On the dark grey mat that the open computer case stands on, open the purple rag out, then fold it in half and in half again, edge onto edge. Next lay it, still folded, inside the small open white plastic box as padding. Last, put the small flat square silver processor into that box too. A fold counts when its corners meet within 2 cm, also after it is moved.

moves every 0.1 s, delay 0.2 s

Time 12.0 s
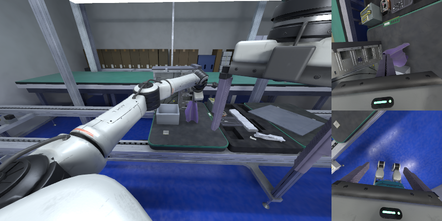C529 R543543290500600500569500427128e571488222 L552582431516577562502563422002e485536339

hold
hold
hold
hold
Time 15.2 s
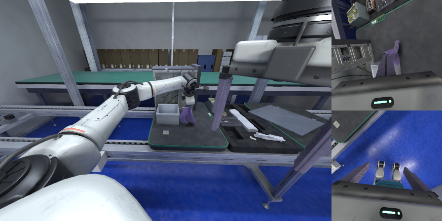C529 R543543290500600500569500427128e571488222 L542591416519584551498552415002e463539344

L502523469
L503525470
L503526473500500500500
L503526475501500500500
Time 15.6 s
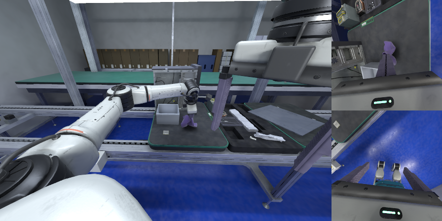C529 R543543290500600500569500427128e571488222 L542598403518585549498550414002e459541344

L502528478503500500500
L502528480504500500500
L503527481503500500500
L503526483503500500500
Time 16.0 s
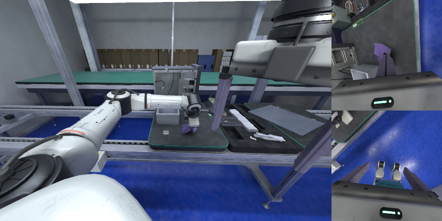C529 R543543290500600500569500427128e571488222 L543612391518583552498553415002e458547345

L502521487
L501515490502501499523
L501508494
L500502499500500500500
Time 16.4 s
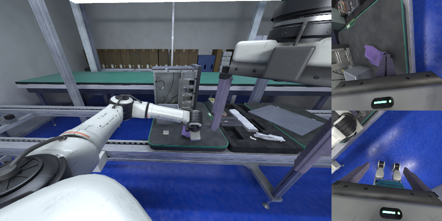C529 R543543290500600500569500427128e571488222 L544622384518581556499557418002e459551344

hold
hold
hold
hold
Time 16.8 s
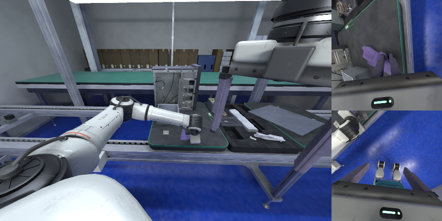C529 R543543290500600500569500427128e571488222 L544623383519581556498557418025e459551344

hold
L500499499
L499495496
L498489493
L496485492499498499500
L496484492498495498497
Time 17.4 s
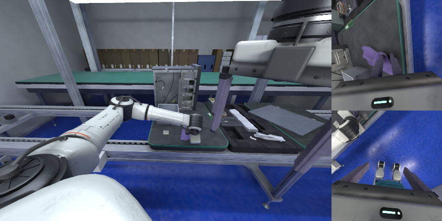C529 R543543290500600500569500427128e571488222 L544622383519581556498557418025e458551344

L497487494496491496500
L498490497494487494495
L498492499494485494500e504496500
L498492499494485494500e504496500
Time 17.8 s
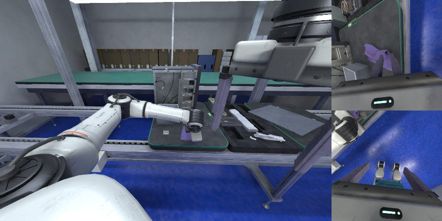C529 R543543290500600500569500427128e571488222 L543615379517582554510553416020e457549344

L498492499494485493500e502497500
L498492499494484493496e501499500
L498492500494484493500e501499500
L498492499494485493500e500498500
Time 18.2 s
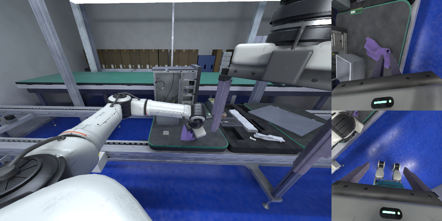C529 R543544290500600500569500427128e572488222 L542613379514585550531544416020e458548344

Re499503500 L498491499494485493500e500497500
L498491499493485493495
L498492499493485494500
L498491500494485493500
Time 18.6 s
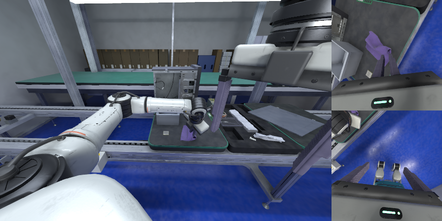C529 R543543290500600500569500427128e572488222 L541609378512588545555532423016e458547345

L498492499494485493500
L497492500494485494500
L498492500494485493500
L499492499494486493497
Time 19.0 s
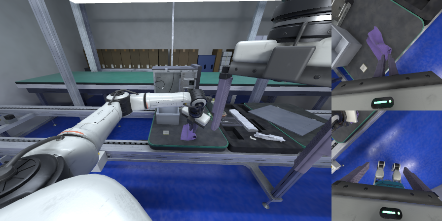C529 R543543290500600500569500427128e571488222 L540604378511592538577516438011e458546345

L498493499495488495500
L499495499496489496500
L500496500497492496500
L499497500498495497500
